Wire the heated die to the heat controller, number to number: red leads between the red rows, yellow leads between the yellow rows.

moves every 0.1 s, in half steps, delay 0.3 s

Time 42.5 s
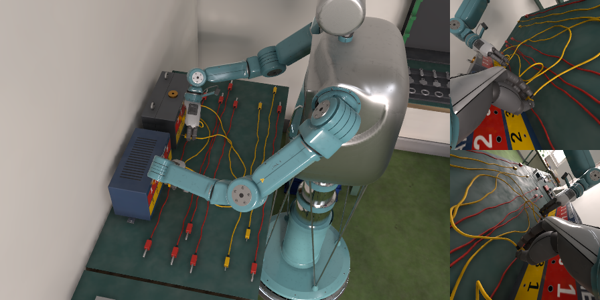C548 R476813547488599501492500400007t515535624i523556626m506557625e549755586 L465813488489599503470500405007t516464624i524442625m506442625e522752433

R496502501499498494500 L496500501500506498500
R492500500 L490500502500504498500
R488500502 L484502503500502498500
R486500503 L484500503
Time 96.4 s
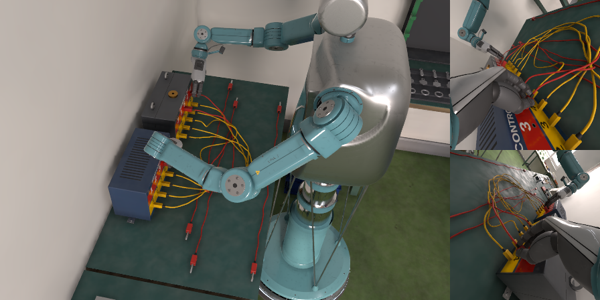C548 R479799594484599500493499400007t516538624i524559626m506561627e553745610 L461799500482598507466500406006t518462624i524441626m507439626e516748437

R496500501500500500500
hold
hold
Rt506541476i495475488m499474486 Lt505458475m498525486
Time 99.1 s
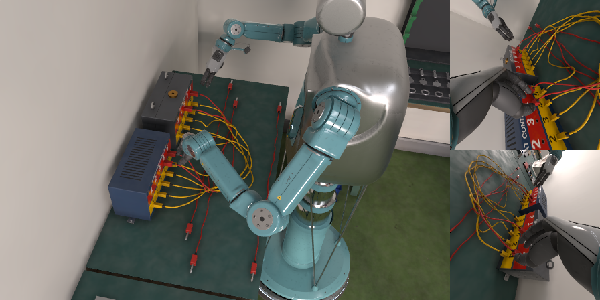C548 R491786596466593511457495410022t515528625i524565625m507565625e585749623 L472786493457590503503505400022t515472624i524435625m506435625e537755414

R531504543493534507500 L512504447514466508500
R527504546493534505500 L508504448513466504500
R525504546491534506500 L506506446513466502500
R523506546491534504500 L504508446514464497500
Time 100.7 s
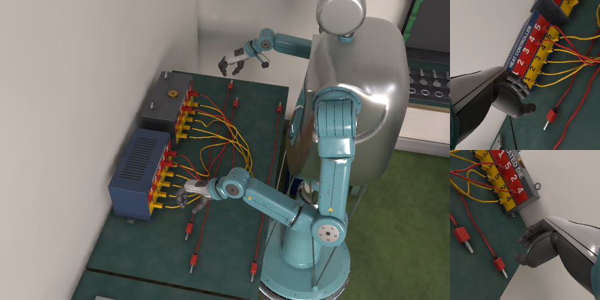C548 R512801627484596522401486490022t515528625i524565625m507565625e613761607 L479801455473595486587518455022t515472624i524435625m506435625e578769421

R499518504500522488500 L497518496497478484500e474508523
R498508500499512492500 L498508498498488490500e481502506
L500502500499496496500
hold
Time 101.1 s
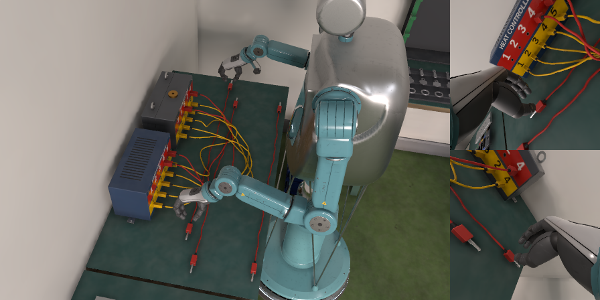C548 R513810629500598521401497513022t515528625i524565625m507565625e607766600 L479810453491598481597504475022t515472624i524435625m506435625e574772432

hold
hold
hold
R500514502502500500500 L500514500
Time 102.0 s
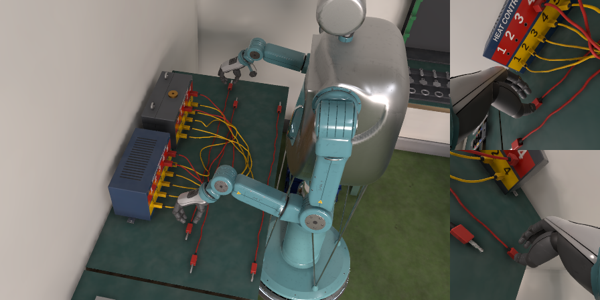C548 R513814629505598521402501519022t515528625i524565625m507565625e604768598 L479814453497598480598499481022t515472624i524435625m506435625e572773433

R498510500 L500512500
R500504500
hold
Rt500503500i500498500m500498500 Lt500498500i500502500m500502500
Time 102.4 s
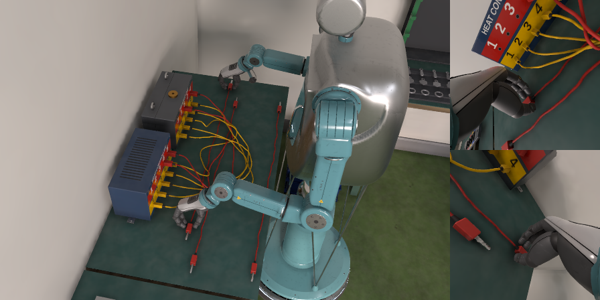C548 R513820629504598521402500519022t515528625i524565625m507565625e604768596 L479820453496598480598500481022t515472624i524435625m506435625e573773434

Rt500505500i500495500m500496500 Lt500496500i500504500m500504500
Rt500505500m500496500 Lm500504500
Rt500505500i500495500m500496500 Lt500496500i500505500m500504500
Rt500505500i500495500m500496500 Lt500496500i500505500m500504500
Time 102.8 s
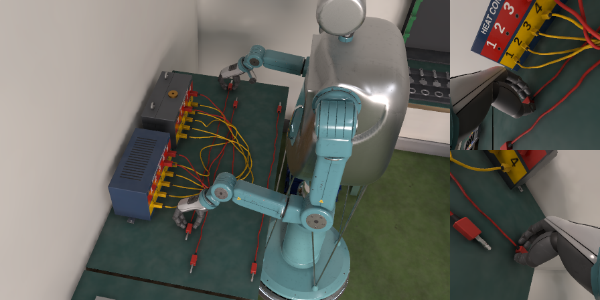C548 R513821629504598521402500519020t515529625i524565625m507564625e604768596 L479821453495598480598501481020t515471624i524436625m506436625e573773434

Rt500500499i500494500m500501500 Lt500501500i500505500m500499500
Rt500504498i499498499m500499499 Li500506500m500499500
Rt501510497i499497498m500496498 Lt500498499i500502499m500502499
Rt502515496i499495498m499494498 Lt501491498i499503498m500505499
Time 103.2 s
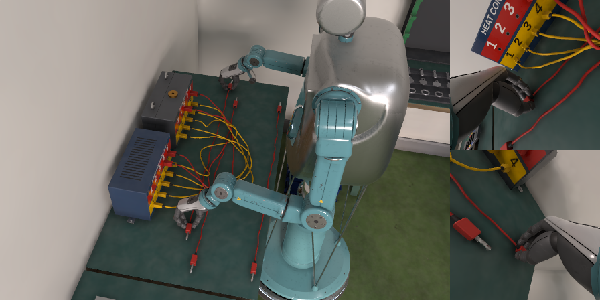C548 R513820629503598521402499519012t515533625i524560626m507561626e604768596 L479820453495598480598501481013t515468624i524440626m506440625e573773434

R500502500i499493498 Lt501486497i499504498m500506498
R502498500m499494498 L504502499t501486496i499506498m500506498
R510486498500496500500t500511496m500493497e511498502 L510492498498504498500
R522470496500490500500t500509497i499494498m500494498e527492511 L516480497498510498500i499506498m499507497
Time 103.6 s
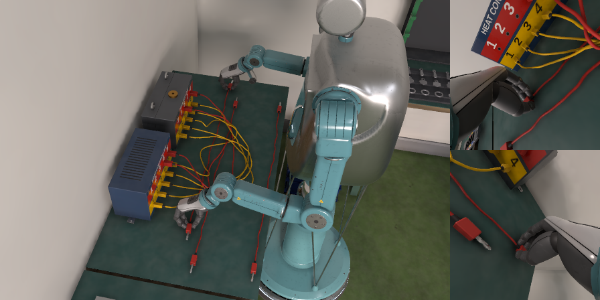C548 R513821629503598521402500519010t516535624i524560626m506561625e604768596 L479821453495598480598501481011t516467624i524441625m506441625e573773434

R539452493500478500500t500507498i499495498m500495498 L525464493500520500500t500493498i499504499m499505498
R557442489500468500500 L537454493500530500500
R576442481500464500500t500509497 L551452492500536500500t500492498
R589446473500464500500t500511496 L562454492500536500500t500491497i499505498m500506497
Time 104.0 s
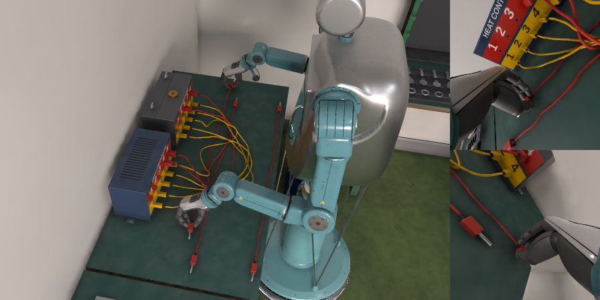C548 R516816628503598521401500513010t516535624i524559625m506560625e607768597 L481818452495598480597500476009t516465624i524442625m506440625e574773432

R589450463500464500500t500512496i498494498m500494497 L568458491500536500500t500489497i499506498m500507497
R578454451500464498500e582436515 L570464493500536500500
R545458428500464498500 L572466494500538498500t499489496
R509464409500462498500t499511497 L569466499500538498500
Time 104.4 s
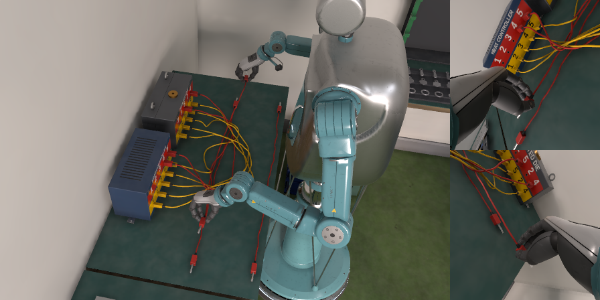C548 R532804623497598521401499487009t516535624i524560625m506560625e625757606 L493808451490598481588500452009t516466624i524441625m506441625e581767417

R479470400500462500500 L554462516500536500500
R463476401498464500500 L533456536502536500500
R451478405498464498500e431528523 L504460552502536498500
R444480409500464498500 L476468557500536498500
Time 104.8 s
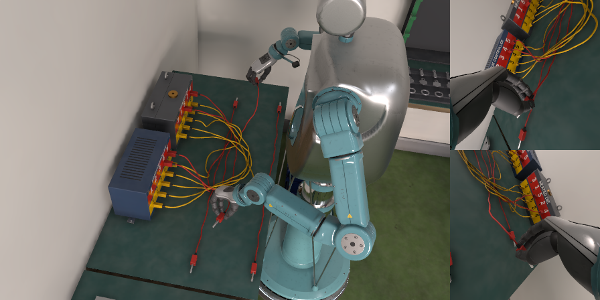C548 R539796607492598520408500461010t516535624i524560625m506560625e636747609 L507800451485598485571500430009t516466624i524442625m506441625e589755401

R440484410500464500500 L458474559500536500500
R438486410498464500500 L452478556500536500500
R436486412498464500500 L447480555500536500500
R435488413498464500500e390536476 L445484555502536500500e407516534
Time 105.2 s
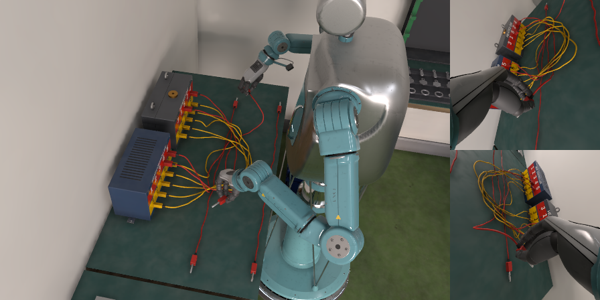C548 R528791586487598518422501438010t515535624i523559625m506560625e622752614 L507792462482598489550500413009t516466624i524442625m506441625e579752396

R433490413498464500500e389532464 L443488554502536500500e413514543
R431492415498464500500t499510497i499495498m500495498e391522460 L442494550502536500500e415508547
R427494418498464500500t499511496i499494498e392510457 L440502546500536500500
R424502423498464500500t500512496m500494498e395502453 L437512543500536500500
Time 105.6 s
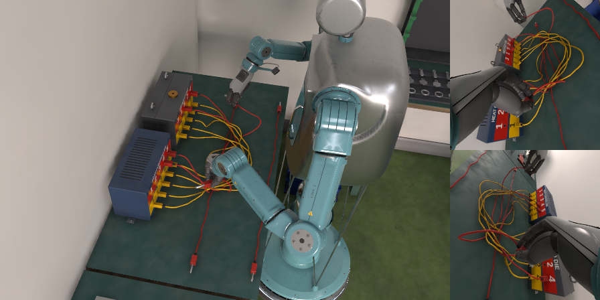C548 R515789567483598513441501419010t515535624i523559625m506560625e599760612 L495789474480598494525499403009t516466624i524442625m506441625e558755401

R418514434498464500500 L435524533500536500500
R415528451500464500500 L437536522502536500500
R424538476500464500500 L446538514500536500500
R438544497498466502500 L457536508500534502500
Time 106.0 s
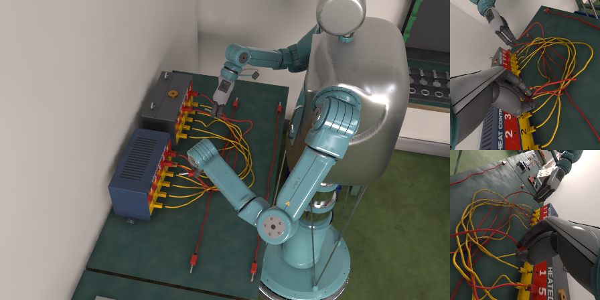C548 R498789550481598508465501406009t515535624i524559625m506561625e576763603 L482790484479598500498499400009t516466624i524442625m506441625e541756411

R455538509498474502500 L468528504500526502500
R471526508498484500500 L480518502500518500500
R487512505500492500500 L490508502t499491497i499504498
R496504501t500509497i499495498 Lt499493498i499503499m500505498
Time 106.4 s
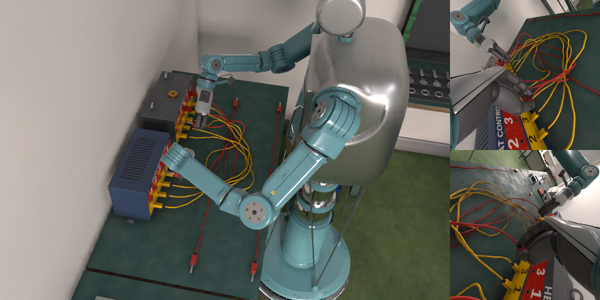C548 R483797545479598502490500400009t515535624i524559625m506561625e558759595 L471798487480598506473500404009t516466624i524442625m506441625e529754421

Rt500507498i499496499m500495498
hold
R500500502
R498502502 L498500500500502500500
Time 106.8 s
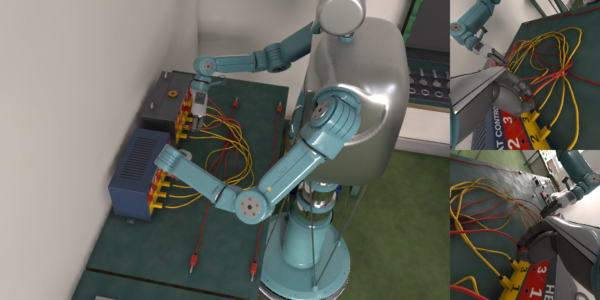C548 R480799546479598501496500400010t515535624i524559625m506560625e554757594 L469799488480598507467500406010t515466624i524442625m506441625e526753424

R494502503500498500500 L494500501500504498500
R490500502 L490500502500504498500
R486500503 L486500503
R482500503 L484498503
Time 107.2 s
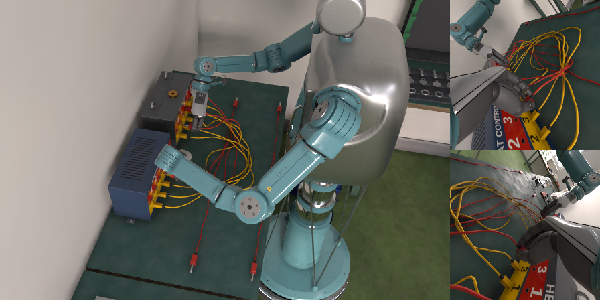C548 R480800546479598501496500400010t515534624i523559625m507560625e554757594 L469799488480598507466500406010t515466624i524442625m507441625e526753424

R482500503 L482500503
R488500502 L488500502
hold
hold
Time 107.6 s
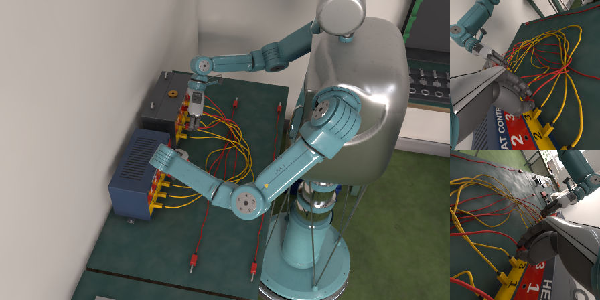C548 R477800547479598501497500400010t515534624i523559625m507560625e552755593 L466799488481598507465500406010t515466624i524442625m507441625e524752427

hold
Rt500511496i499495498m499494497 L500500500500500498500t500489497i499504499m499507497
R498500500500502498500t502521492i499490496m499489495 L498500500t501479493i499509497m499511495
R490500502t503531486i498485494m499485492 L488498502t502469486i498514494m499516491
